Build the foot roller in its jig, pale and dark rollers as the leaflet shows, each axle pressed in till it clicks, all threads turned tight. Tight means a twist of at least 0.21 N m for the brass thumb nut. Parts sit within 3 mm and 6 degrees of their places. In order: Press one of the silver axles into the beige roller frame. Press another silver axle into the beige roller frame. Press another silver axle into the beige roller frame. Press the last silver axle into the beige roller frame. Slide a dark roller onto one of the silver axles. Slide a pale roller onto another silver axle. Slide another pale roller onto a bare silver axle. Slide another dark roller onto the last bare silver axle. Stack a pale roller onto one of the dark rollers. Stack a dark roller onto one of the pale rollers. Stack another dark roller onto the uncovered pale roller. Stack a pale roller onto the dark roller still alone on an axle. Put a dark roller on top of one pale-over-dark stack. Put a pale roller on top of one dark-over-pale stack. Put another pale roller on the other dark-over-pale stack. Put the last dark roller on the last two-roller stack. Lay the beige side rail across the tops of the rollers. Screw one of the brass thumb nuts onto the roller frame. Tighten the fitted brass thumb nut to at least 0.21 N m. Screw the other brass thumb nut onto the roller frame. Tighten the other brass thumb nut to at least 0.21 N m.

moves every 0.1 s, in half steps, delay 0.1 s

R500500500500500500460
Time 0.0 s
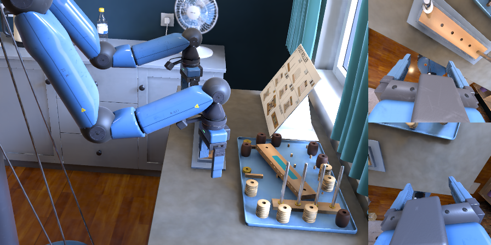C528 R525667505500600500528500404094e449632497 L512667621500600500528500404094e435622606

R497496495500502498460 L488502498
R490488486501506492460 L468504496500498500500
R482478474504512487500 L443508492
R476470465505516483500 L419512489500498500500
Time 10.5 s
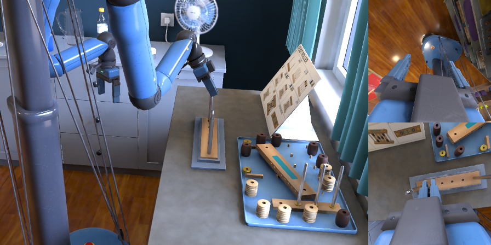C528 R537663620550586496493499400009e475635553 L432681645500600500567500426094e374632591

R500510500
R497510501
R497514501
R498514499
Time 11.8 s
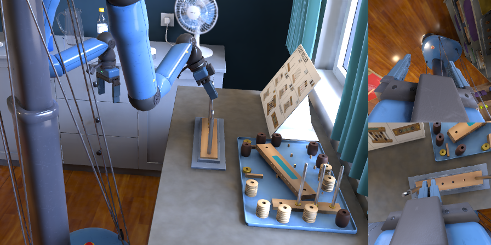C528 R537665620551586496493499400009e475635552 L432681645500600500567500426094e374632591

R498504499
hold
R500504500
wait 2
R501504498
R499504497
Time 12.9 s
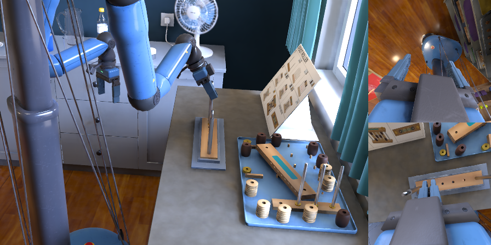C528 R537665620551586496493499400009e475635552 L432681645500600500567500426094e374632591

R502504501
R504504500
hold
R503502499
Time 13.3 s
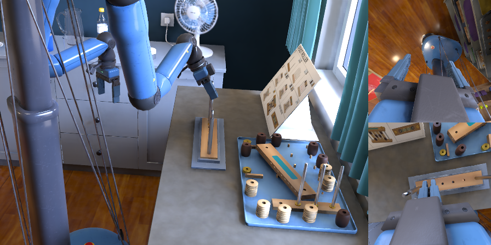C528 R537665620550586495493499400009e475635553 L432681645500600500567500426094e374632591

hold
R502502497
R502504497
R500504496
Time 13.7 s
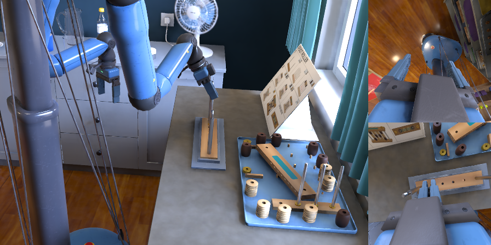C528 R537665620550587496493500400009e475635552 L432681645500600500567500426094e374632591

R498502496
R498502496
R498504496
R498504499
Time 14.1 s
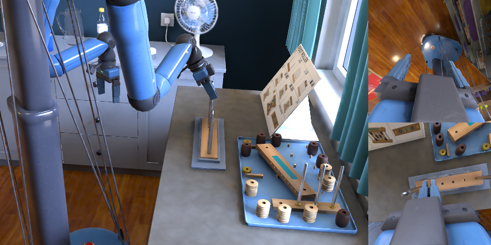C528 R537665620551586496493500400009e475635552 L432681645500600500567500426094e374632591

R497504501
R495504501
R496504502
R502502501
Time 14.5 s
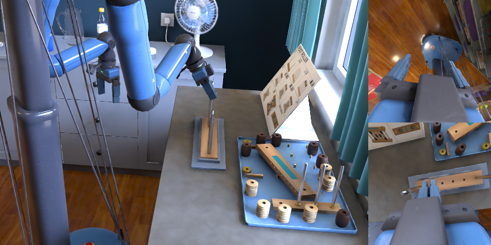C528 R536665620551586496493500400009e475635552 L432681645500600500567500426094e374632591

R503500499
R501500498
R500502500
R500504500
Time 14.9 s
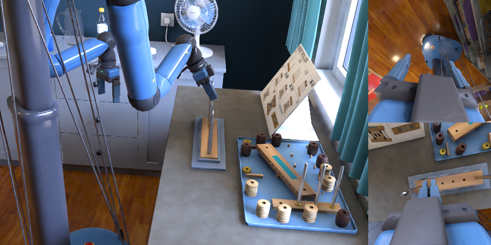C528 R537666620550586496493500400009e475635552 L432681645500600500567500426094e374632591

R500504500
R500504500502500501500
R500504500
R500502500
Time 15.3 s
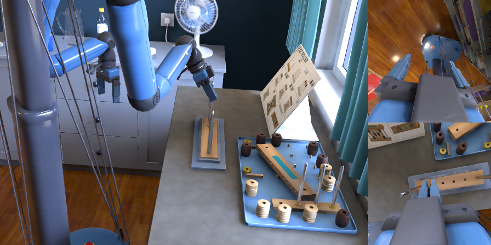C528 R537667620550587496493500400009e475635552 L432681645500600500567500426094e374632591

R498502499502500501500
R498504499
R499504502
R499504502
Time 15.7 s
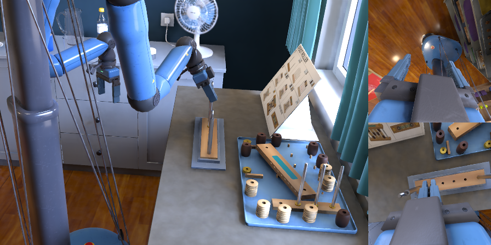C528 R537668620550587497493501400009e474635551 L432681645500600500567500426094e374632591

hold
R500506500
hold
R500504500500500500500
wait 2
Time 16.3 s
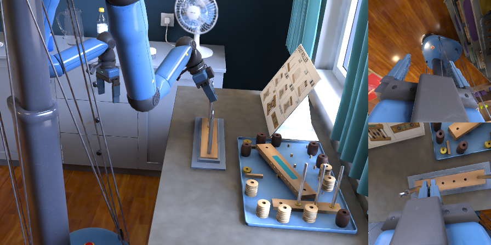C528 R537668620550586497493500400009e474635551 L432681645500600500567500426094e374632591

R500500500
hold
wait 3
R500508500
R500516500
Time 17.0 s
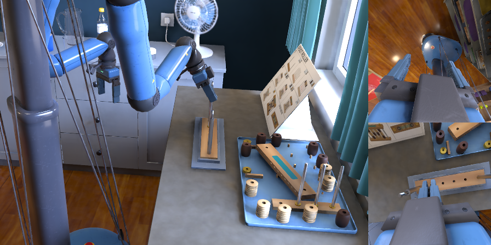C528 R537668620550586497493500400009e474635551 L432681645500600500567500426094e374632591

R500524500
R502530501
R503530499
hold
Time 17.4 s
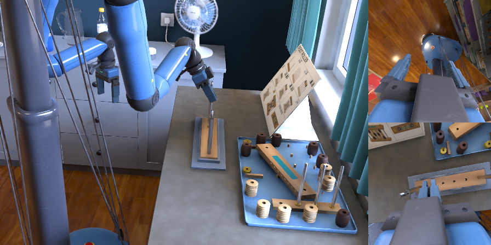C528 R537668620551586497492501400009e475635551 L432681644501600500567500426094e374631591

R500530500
hold
R500528500
R500516500
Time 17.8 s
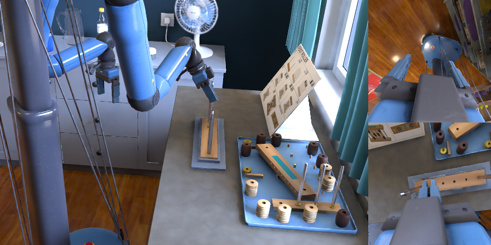C528 R537668620551586497492501400009e475635552 L432681644501600500567500426094e374631591

R500504500499500502519
R500500500
hold
hold
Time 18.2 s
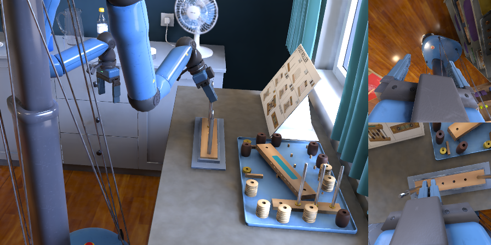C528 R537668620550586496492500400009e475635552 L432681645500600500567500426094e374632591

hold
hold
R500500500
hold
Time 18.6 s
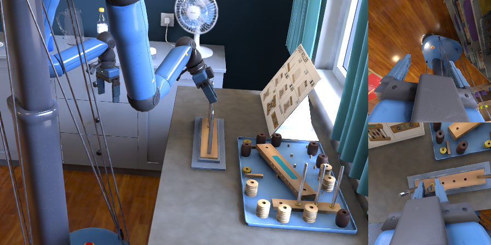C528 R537668620550586496492500400028e475635552 L432681645500600500567500426094e374632591

hold
hold
R491482499
R479466499
R476454497
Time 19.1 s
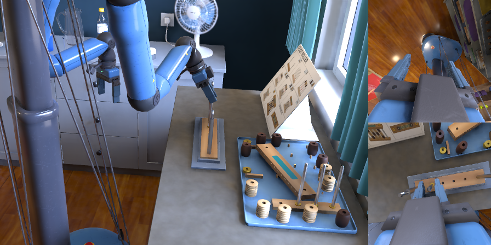C528 R536666620550586496492500400028e474635552 L432681645500600500567500426094e374632591

R478452490
R494464475
R509482461500500500500
R519494460
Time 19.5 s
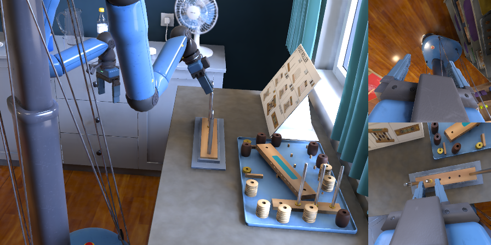C528 R532657617550586496492500400028e473635551 L432681645500600500567499426094e374632591

R523500458
R533502445
R543504428
R547504416
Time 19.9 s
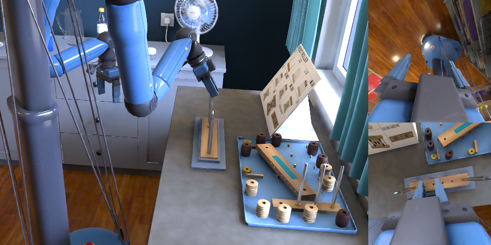C528 R537657607550587497492501400028e473637544 L432681645500600500567500426094e374632591

R550504411
R551504409
R551504409
R550502411
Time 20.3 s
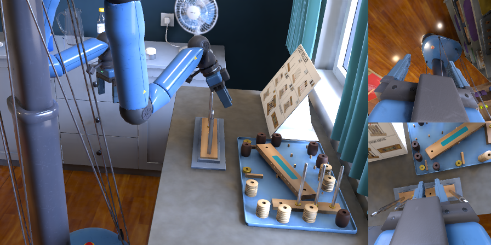C528 R548658588550587497492501400028e470638535 L432681645500600500567500426094e374632591

R550502411498500499500
R551504409
R551504409
R550504411
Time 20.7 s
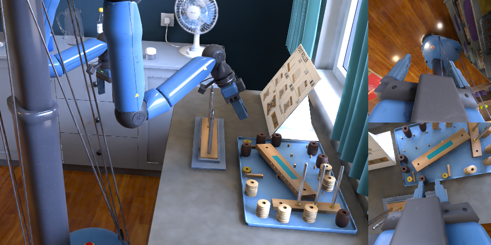C528 R559658567550587497493500400028e467639530 L432681645500600500567499426094e374632591

R550504411
R553502410
R552502412
R553502410
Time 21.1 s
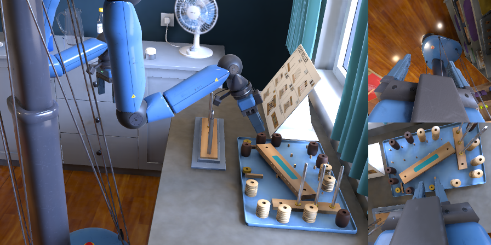C528 R570659547550587497493500400028e469638530 L432681645500600500567499426094e374632591

R551504409
R550502411
R550502411
R548504415
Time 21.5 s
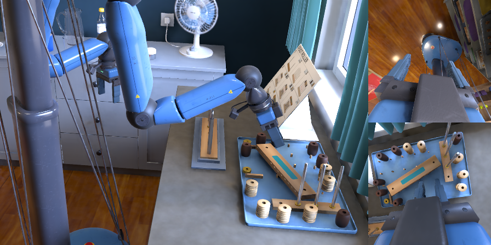C528 R581660527550586497493500400028e477638529 L432681645500600500567499426094e374632591

R544502421
R534502439
R522500459
R511500481
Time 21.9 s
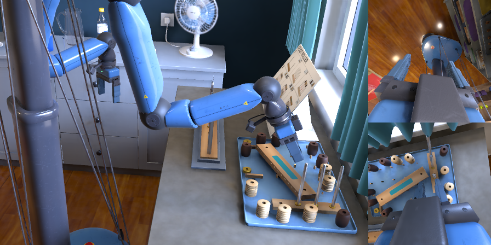C528 R591661510550587497493500400028e486636525 L432681645500600500567500426094e374632591

hold
R499498502
hold
hold
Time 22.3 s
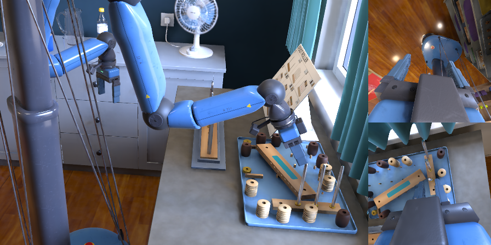C528 R592661508550586496493500400028e488635524 L432681645500600500567500426094e374632591

hold
R507512500
R514526499
R520534498499498502500
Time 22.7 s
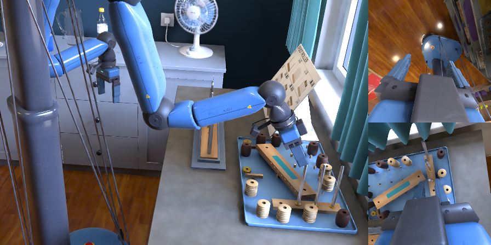C528 R593663508550586496492500400028e488635524 L432681645500600500567500426094e374632591

R522536499499498502472
R519532500
R514526499
R508514498
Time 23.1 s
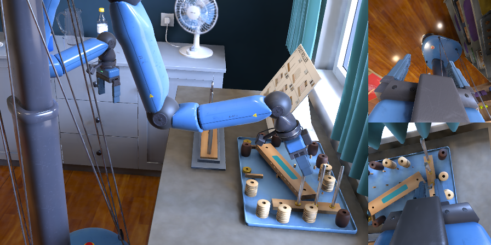C528 R597670507549587496493500400018e491634523 L432681645500600500567500426094e374632591

hold
hold
hold
hold
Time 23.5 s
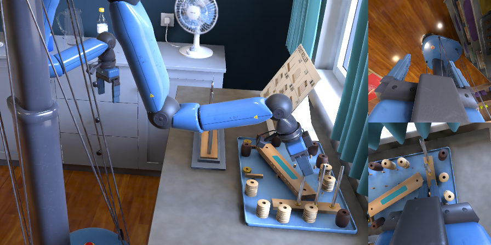C528 R598671507550587497493500400009e492634523 L432681645500600500567499426094e374632591

hold
R500482500
R499460502
R496434507
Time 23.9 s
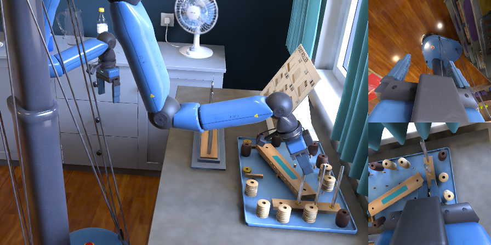C528 R598669507550587496493500400009e492634523 L432681645500600500567500426094e374632591

R490424513
R484440523
R479464532
R476484537
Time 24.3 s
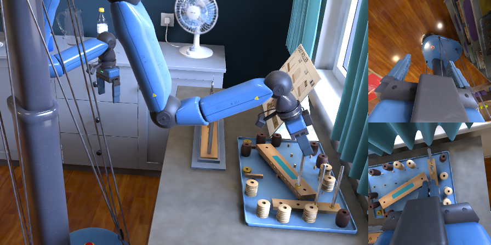C528 R595655511549587496493500400009e493634524 L432681645500600500567500426094e374632591

R473496542
R464500558
R452500574
R446500584
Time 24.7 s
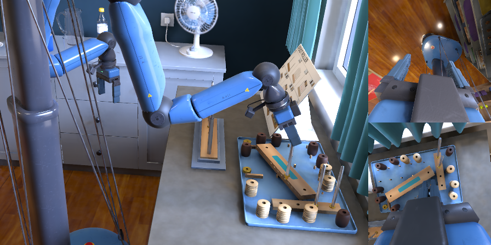C528 R588654522550587496493500400009e488635527 L432681645500600500567500426094e374632591

R443500589
R443500589
R444502588
R444502588
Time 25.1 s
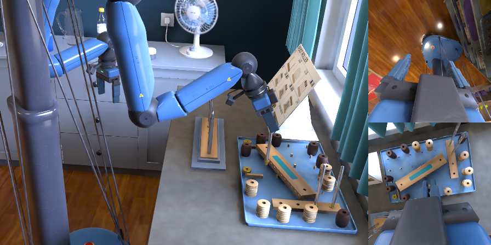C528 R574654545550587496493499400009e475638531 L432681645500600500567500426094e374632591

R444500588
R444500588
R443502589
R443502589
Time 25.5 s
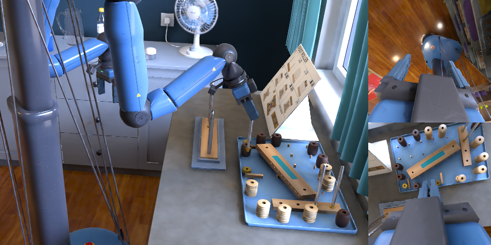C528 R563654562550587496493499400009e471638532 L432681645500600500567500426094e374632591

R444500588
R444500588
R443502589
R444502590
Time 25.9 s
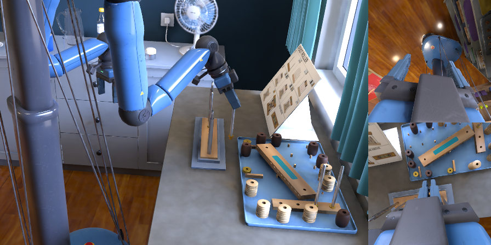C528 R551655582550587496493499400009e470638534 L432681645500600500567500426094e374632591

R445500589
R446500584
R450502577
R464508558
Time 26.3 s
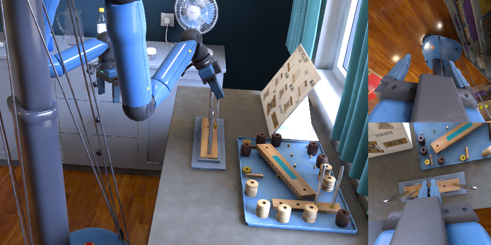C528 R539655601550587496493499400009e472638540 L432681645500600500567500426094e374632591

R477512535
R488508516
hold
R500500500
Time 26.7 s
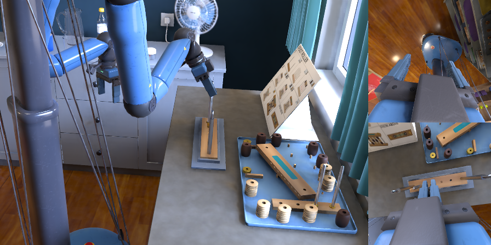C528 R535657608550587496493499400009e472637545 L432681645500600500567500426094e374632591

hold
R502502501
R504512500
R507524500
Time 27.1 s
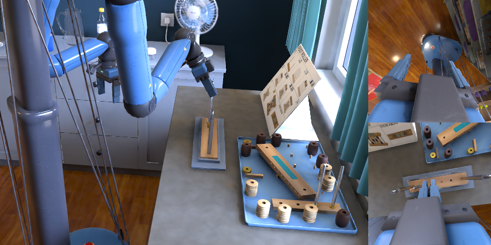C528 R535658608549587496493500400009e472637544 L432681645500600500567500426094e374632591

R507530500
R504530500
R501522498
R500512500
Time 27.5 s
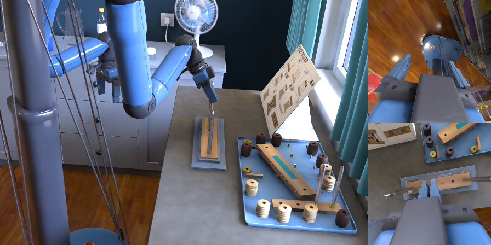C528 R536664608549587496493499400009e472637543 L432681645500600500567500426094e374632591

R500510500
R500512500
R500508500
hold
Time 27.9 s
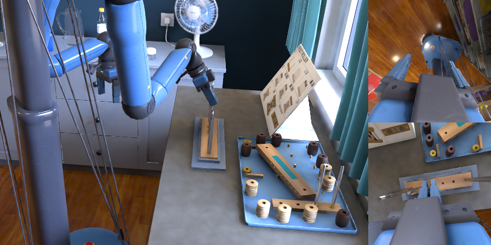C528 R536667608550587496493500400009e471637542 L432681645500600500567500426094e374632591

hold
R498506499
R498514499
R500516500
R500518500
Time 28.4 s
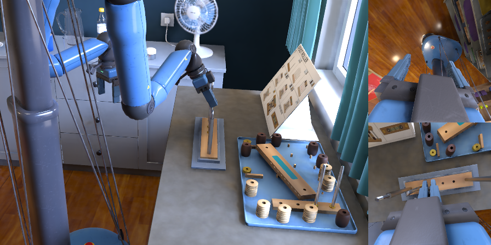C528 R536668608550587496493500400009e471637542 L432681645500600500567500426094e374632591

R500524500
R503530499
R503532499
hold
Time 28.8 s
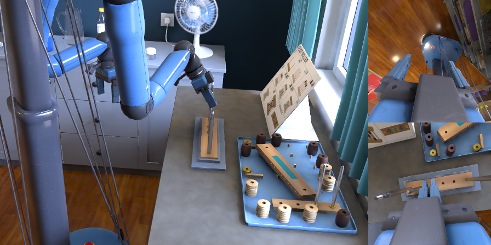C528 R536668608551586496493500400009e471637542 L432681644501600500567499426094e374631591

hold
R503516499
R503504499500500504519
R503500499
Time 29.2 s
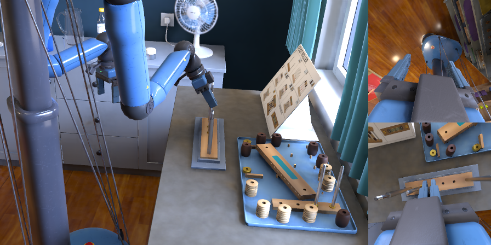C528 R536668608551586496493500400009e471637542 L432681644500600500567500426094e374632591

hold
hold
hold
hold
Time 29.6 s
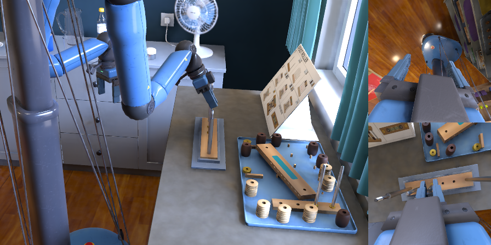C528 R536668608549587496493500400025e471637542 L432681645500600500567500426094e374632591

hold
R500500500
hold
hold
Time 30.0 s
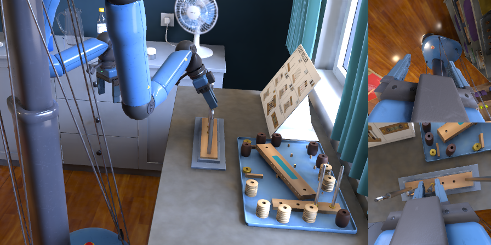C528 R536668608549587496493500400028e471637542 L432681645500600500567500426094e374632591

R488480500
R479462499
R478450494
R486448485
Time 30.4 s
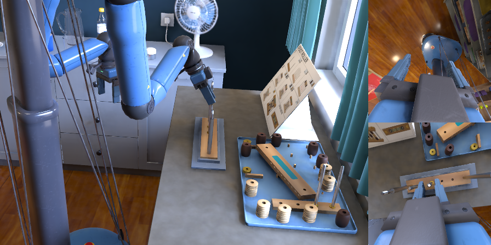C528 R533662608549587496493500400028e471637542 L432681645500600500567500426094e374632591

R511458462
R538472436
R555482419
R562488414
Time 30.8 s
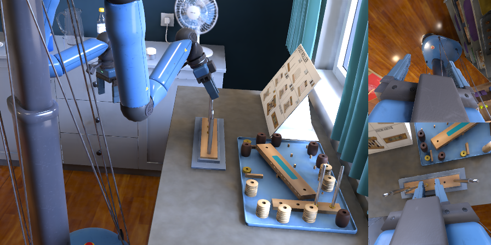C528 R537654598549587497493500400028e470638540 L432681645500600500567499426094e374632591

R565492410
R566494411
R565500413
R565502413
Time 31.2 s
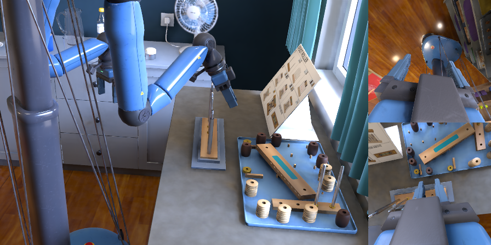C528 R551653578549587497493500400028e469638534 L432681645500600500567500426094e374632591

R566504411
R566508411
R566510411
R566510411
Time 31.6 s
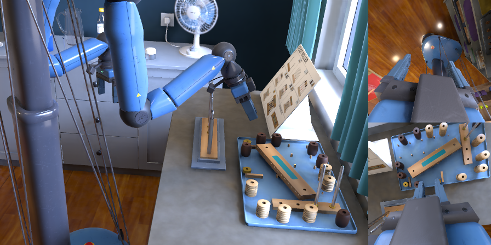C528 R565654558549587497493500400028e471638532 L432681645500600500567499426094e374632591

R567512414
R567512414
R568512412
R567512414
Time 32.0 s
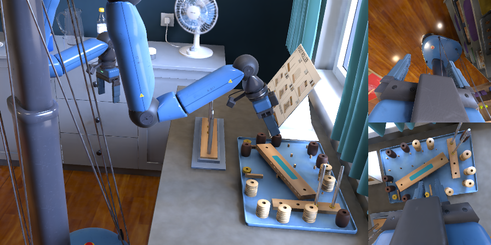C528 R580657538549587497493500400028e477638531 L432681645500600500567499426094e374632591

R567512414
R567510414499502497500
R565510418
R562510423
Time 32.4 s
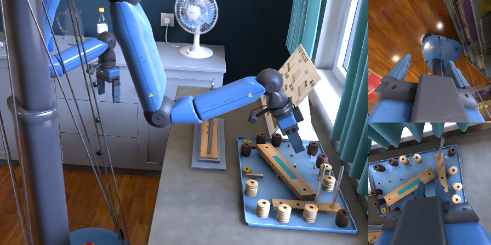C528 R594659519550587496493500400028e489635527 L432681645500600500567500426094e374632591

R549508441
R532504461
R516502481
hold
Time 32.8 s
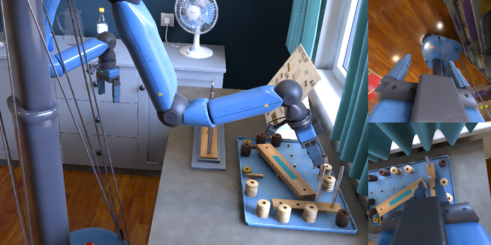C528 R604661507550587496492500400028e498632523 L432681645500600500567500426094e374632591

hold
hold
hold
hold
R510512499
